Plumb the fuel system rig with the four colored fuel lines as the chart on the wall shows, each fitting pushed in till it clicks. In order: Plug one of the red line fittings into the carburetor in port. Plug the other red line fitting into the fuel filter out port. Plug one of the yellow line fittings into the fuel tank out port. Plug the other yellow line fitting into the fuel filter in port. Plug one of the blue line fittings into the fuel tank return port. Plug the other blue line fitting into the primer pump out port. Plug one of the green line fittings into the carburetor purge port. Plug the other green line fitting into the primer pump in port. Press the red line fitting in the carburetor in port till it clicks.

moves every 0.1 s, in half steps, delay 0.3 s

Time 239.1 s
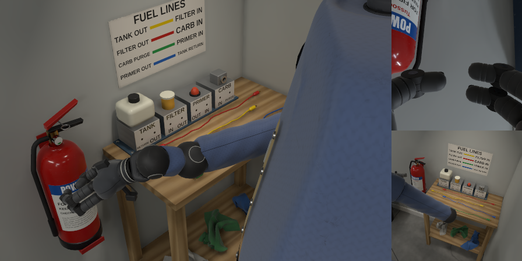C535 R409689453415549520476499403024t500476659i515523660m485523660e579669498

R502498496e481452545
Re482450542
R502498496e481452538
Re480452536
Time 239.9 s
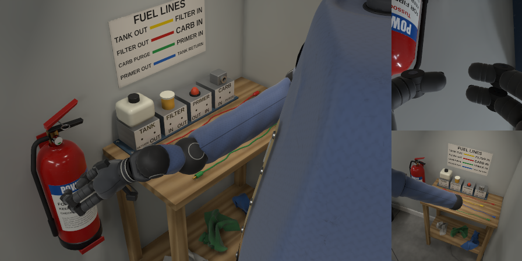C535 R409689453416550520476499403024t500476659i515523660m485523660e569653514

R502498496e479456527
Re479458527
Re480460524
Re480458524
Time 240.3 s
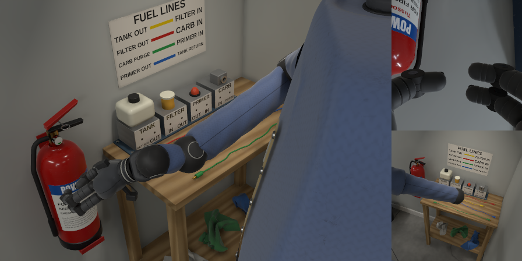C535 R409689453415550520477499403024t500476659i515523660m485523660e564645520

Re479458523
Re480460520
Re480460520
Re480460520
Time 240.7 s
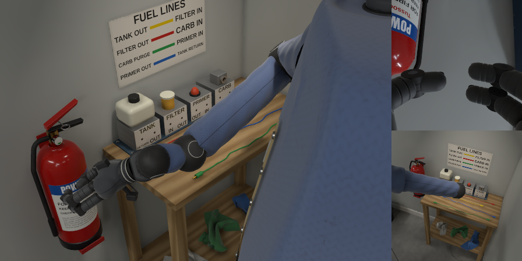C535 R409689453415549520477499403024t500476659i515523660m485523660e559638524

Re478462518
R503498498e479462516
Re479460516
Re478462514
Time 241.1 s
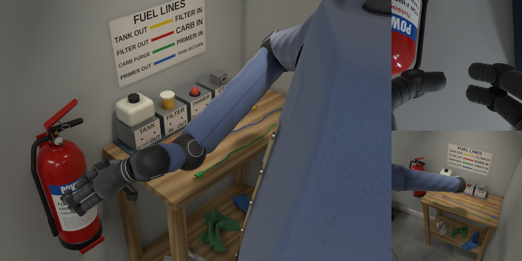C535 R409689453415549520477499403024t500476659i515523660m485523660e553631527

Re478462514
Re475462513
Re475460513
Re476464511
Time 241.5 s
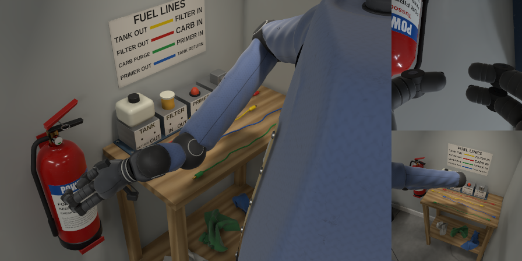C535 R409689453415549520477499403024t500476659i515523660m485523660e548624530

Re476462511
Re475464509
R501498497e475462509
Re475460509
